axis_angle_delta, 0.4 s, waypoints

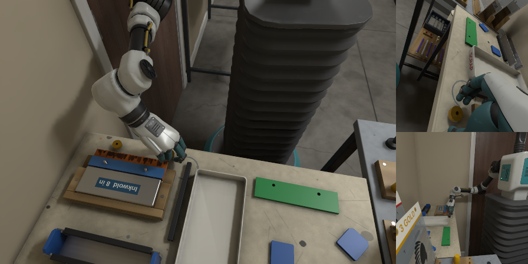R 374 -349 27, 0 0 -100, 44 90 0, 43, tips 15 16 124, 24 73 125, 7 75 125, -10 41 63, -21 39 58. Base. Camera 709 -241 610, -57 -5 -82, -6 100 -2

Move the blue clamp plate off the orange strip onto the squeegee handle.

position: 1.3 -1.8 3.6; rotation: -0.01 0.00 -1.00 14.2; gripper: 3.8; thumb: 0.0 0.3 0.0; index: 0.0 0.0 0.0; middle: 0.0 -0.1 0.0; ring: 0.0 -0.1 0.2; little: 0.0 0.0 0.1
base: 0.0 0.0 0.0
